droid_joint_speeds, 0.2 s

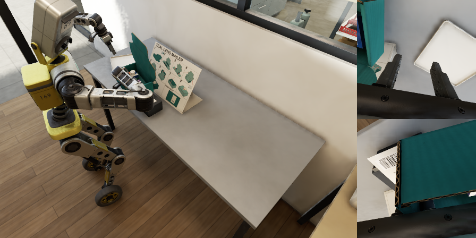R joints 87 36 -98 132 54 -88 98, 384 -95 906, 45 0 -89, 0 100 0, 9. L joints 122 76 -108 130 98 -81 55, 366 260 1015, 24 -13 -96, -1 99 -14, 51. Torso joints 388. Base. Camera 66 -1068 1791, 35 57 -74, 86 -51 0

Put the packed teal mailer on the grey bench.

[0.00, -0.01, 0.01, -0.04, 0.02, 0.01, -0.02, 1.00, -0.01, -0.02, -0.01, -0.03, 0.00, 0.01, -0.01, 0.54, 0.000, -0.196, -0.009, 0.47]
